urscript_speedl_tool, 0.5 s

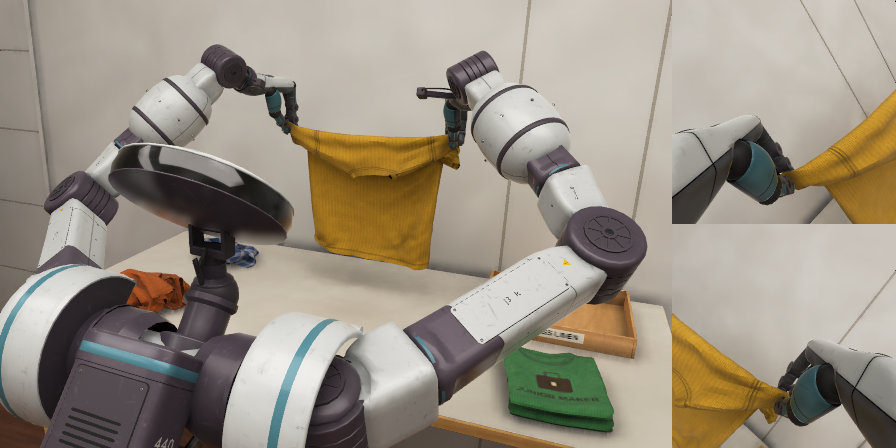R 281 224 1415, 8 90 42, 14 -43 89, 0, tips 23 48 154, 31 69 155, 6 62 155. L -116 223 1593, 27 90 35, -56 44 -71, 0, tips 22 -43 154, 31 -63 155, 6 -63 155. Base. Camera 1487, 1 30 96, 100 -3 0

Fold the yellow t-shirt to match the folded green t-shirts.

speedl(in_tool([-0.017, 0.042, 0.069, 0.00, 0.00, 0.00]), a=5) # right
rq_move(255) # right
set_thumb([0.000, 0.000, 0.000]) # right
set_index([0.000, 0.000, 0.000]) # right
set_middle([0.000, 0.000, 0.000]) # right
speedl(in_tool([-0.017, -0.040, 0.070, 0.00, 0.00, 0.00]), a=5) # left
rq_move(255) # left
set_thumb([0.000, 0.000, 0.000]) # left
set_index([0.000, 0.000, 0.000]) # left
set_middle([0.000, 0.000, 0.000]) # left
set_base([0.000, 0.000, 0.000])
